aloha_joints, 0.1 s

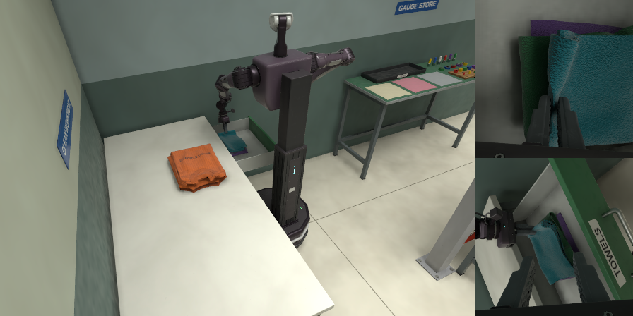R joints 60 89 -110 132 -7 -4 -39, 349 -171 943, 41 62 -67, -38 -55 -74, 40. L joints 68 1 -133 32 -60 31 -141, 489 157 742, -30 2 -95, -95 4 30, 7. Torso joints 819. Base. Camera -1276 917 1921, 72 -35 -60, -45 -89 -3
[1.180, 0.018, -2.324, 0.558, -1.048, 0.543, -2.453, 0.07, 1.050, 1.562, -1.916, 2.301, -0.116, -0.070, -0.676, 0.36, 0.819, 0.000, 0.000, 0.000]

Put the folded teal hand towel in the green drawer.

[1.179, 0.009, -2.333, 0.543, -1.050, 0.556, -2.455, 0.34, 1.050, 1.562, -1.916, 2.301, -0.116, -0.070, -0.675, 0.36, 0.819, 0.000, 0.000, 0.000]
